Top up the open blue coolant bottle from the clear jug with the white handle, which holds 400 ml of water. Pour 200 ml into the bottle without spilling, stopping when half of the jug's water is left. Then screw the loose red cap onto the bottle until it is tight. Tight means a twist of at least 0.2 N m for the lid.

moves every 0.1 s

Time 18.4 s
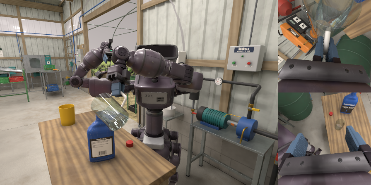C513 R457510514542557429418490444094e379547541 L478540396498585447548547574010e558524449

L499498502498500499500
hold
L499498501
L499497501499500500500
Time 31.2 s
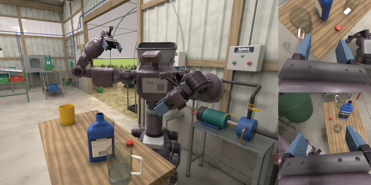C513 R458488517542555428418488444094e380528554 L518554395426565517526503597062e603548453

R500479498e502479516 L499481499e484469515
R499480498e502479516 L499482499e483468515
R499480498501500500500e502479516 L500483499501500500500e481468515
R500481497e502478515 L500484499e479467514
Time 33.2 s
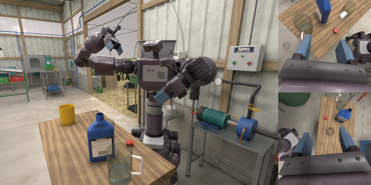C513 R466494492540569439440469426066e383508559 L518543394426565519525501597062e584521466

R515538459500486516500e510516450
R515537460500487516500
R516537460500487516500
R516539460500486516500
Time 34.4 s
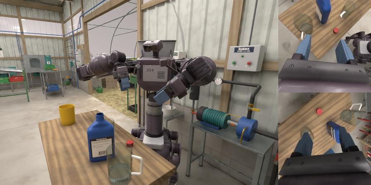C513 R482546449524591467528461412066e404530515 L518543394426565519525501597062e583521466

R509548471503478514500
R509549474503478514500
R508550477504477513500
R507552482506475512500
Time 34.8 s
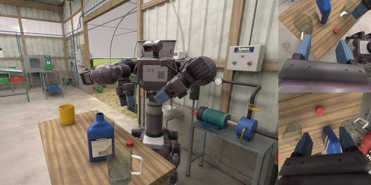C513 R485566438515596478560473425066e413535506 L518543394426565519525501597062e583521466

R505553486507474511500
R504554489507473510500
R503552491507474509500
R502547492507476508500
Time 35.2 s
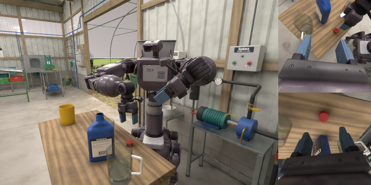C513 R487588434507599492586490450066e423541501 L518543394426565519525501597062e583521466

R502541493506478507500
R502534494505482506500
R501528496504486505500
R500516498502492503500
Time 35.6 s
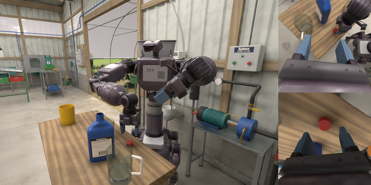C513 R487601432501600500596499472066e430545497 L518543394426565519525501597062e583521466

R500506499
R500500500500499500500
hold
R500500500
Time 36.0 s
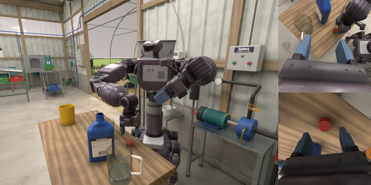C513 R487601432500600500596500473066e431546497 L518542394426565519525501597062e583520466

R500506500
R500517499
R500527499
R499530499500499500500
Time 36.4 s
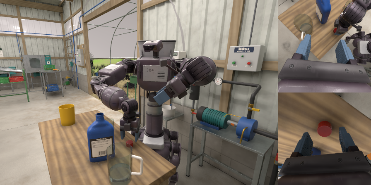C513 R487609431500600500596500473066e432549497 L518543394426565519525501597062e583521466

R499526499
R500521500e504514503
R500514500499500500500
hold
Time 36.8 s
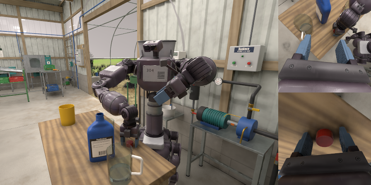C513 R487617431500600500597500474066e434554498 L518543394426565519525501597062e583521466

hold
hold
hold
R500501499500500500466
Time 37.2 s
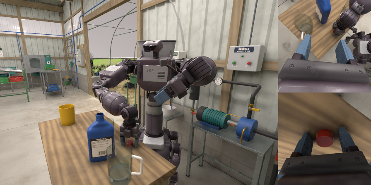C513 R487617431500600499597500474066e434554498 L518542394426565519525501597062e583521466

hold
R500500500
hold
hold
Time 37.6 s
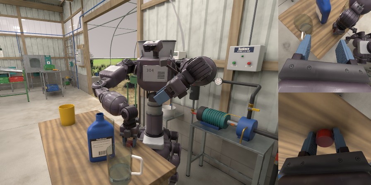C513 R487617431500600499597500474039e434554498 L518542394426565519525501597062e583521466

hold
hold
hold
R500485500500500500493 L500500500500500500532
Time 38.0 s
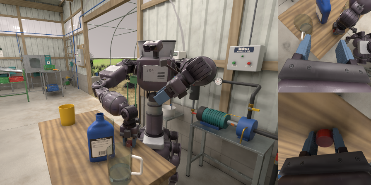C513 R487617431500600500597500474039e434554498 L518543394426565519525501597062e583521466

R500470500500500500504
R497453497
R494448495500501500500
R489444490500501501500
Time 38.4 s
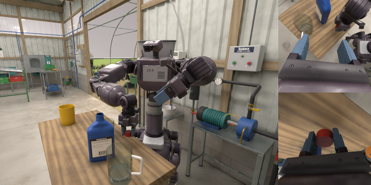C513 R485598430500600499596499474039e431546497 L518542394426565519525501597078e583521466

R487445487
R484445484
R484446484 L498502501
R483447484 L490511505500496502500
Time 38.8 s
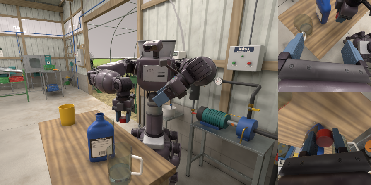C513 R479576424500600499596500474039e429534495 L518543394426565518525501597094e583521466

R483448484 L481522509500492504500
R480453480 L474533514501489506500
R475458474 L467536516501488506500
R467474470 L464539518500487507500
